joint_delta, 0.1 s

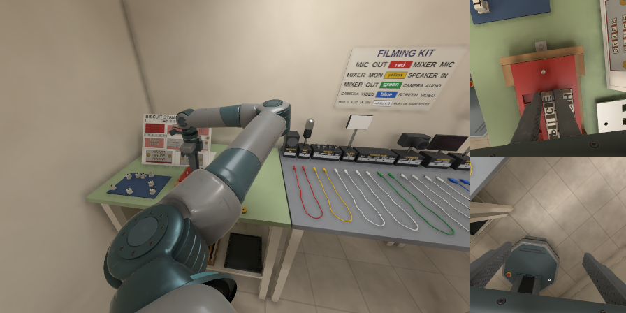R joints 118 29 -90 107 -63 95 -101, 514 -95 257, 0 0 -100, 0 -100 0, 128. L joints 103 23 89 110 80 82 9, 245 706 75, -1 0 -100, 63 78 0, 23. Torso joints 617. Base. Head 60 31. Camera 101 80 526, 43 74 -51, 86 -50 0

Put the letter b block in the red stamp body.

L515503479494481510486507 B500500500
